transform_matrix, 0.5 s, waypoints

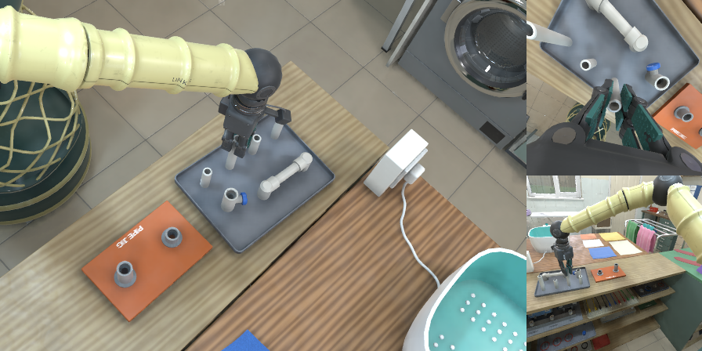R 807 -97 115, 0 0 -100, 0 -100 0, 16. Camera 923 -694 1103, -3 49 -87, 90 40 19
matrix: 1.000 0.000 0.000 0.807 0.000 -1.000 0.001 -0.097 0.000 -0.001 -1.000 0.115; gripper: 0.016

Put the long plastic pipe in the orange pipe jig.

matrix: 1.000 -0.001 0.000 0.797 -0.001 -1.000 0.001 -0.144 0.000 -0.001 -1.000 0.193; gripper: 0.000
